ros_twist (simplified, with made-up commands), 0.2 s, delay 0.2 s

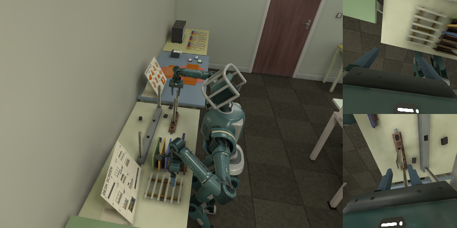R 385 -432 328, 0 0 -100, 100 0 0, 41. L 269 420 354, 0 0 -100, 0 -100 0, 110. Base. Camera 204 1254 1342, 10 -81 -58, -99 -16 5

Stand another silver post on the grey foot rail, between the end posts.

right_twist: {linear: {x: 0.000, y: 0.000, z: -0.090}, angular: {x: 0.00, y: 0.00, z: 0.00}}
right_gripper: {position: 0.041}
left_twist: {linear: {x: 0.000, y: 0.000, z: 0.000}, angular: {x: 0.00, y: 0.00, z: 0.00}}
left_gripper: {position: 0.110}
cmd_vel: {linear: {x: 0.000, y: 0.000}, angular: {z: 0.00}}
